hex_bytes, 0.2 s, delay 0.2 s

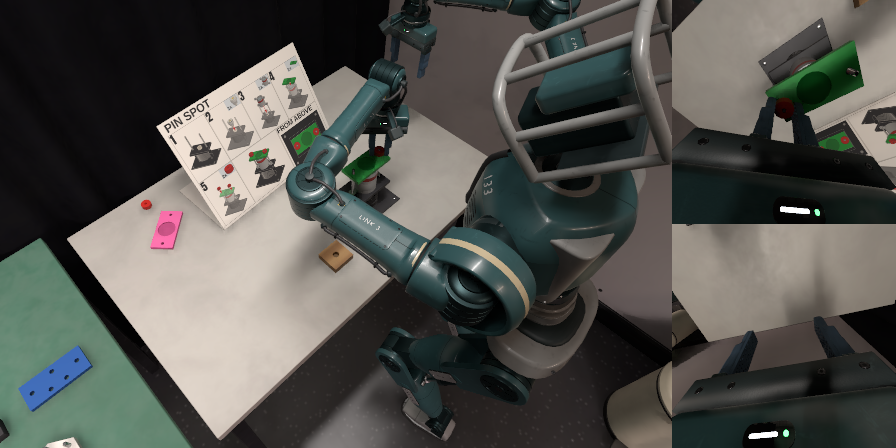R 185 740 1009, 0 100 -1, -70 0 72, 80. L 101 796 761, 0 100 0, -100 0 -1, 24. Base. Camera 1767, 0 83 56, 100 0 0

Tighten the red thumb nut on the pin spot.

800800800800800800466807800800800801A98FFF800800800
